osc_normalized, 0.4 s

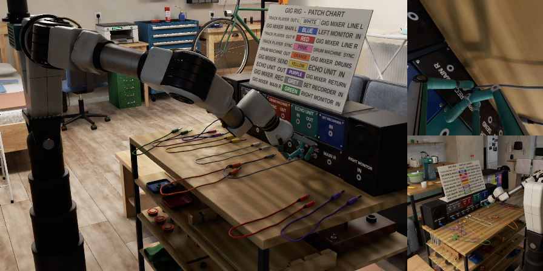R 727 -362 22, 69 -1 -72, -30 90 -31, 28, tips 0 -10 174, -38 -22 122, -5 6 172. Base. Camera -212 -1421 569, 45 84 -31, 88 -48 -2

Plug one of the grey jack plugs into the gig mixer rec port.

[0.020, -0.003, 0.021, -0.005, -0.357, 0.006, 0.71, 0.000, 0.000, 0.000, 0.000, 0.000, 0.000, 0.000, 0.000, 0.000, 0.000, 0.000, 0.000]
